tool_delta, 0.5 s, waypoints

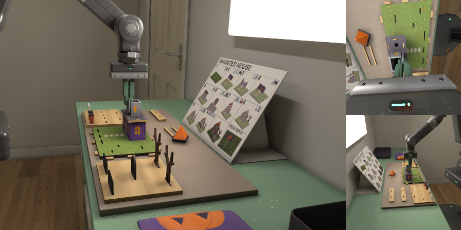R -132 227 992, 0 100 0, -95 0 -31, 3. Base. Camera 366, 1 26 97, 100 -4 0

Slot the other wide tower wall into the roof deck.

R499498510500500500497
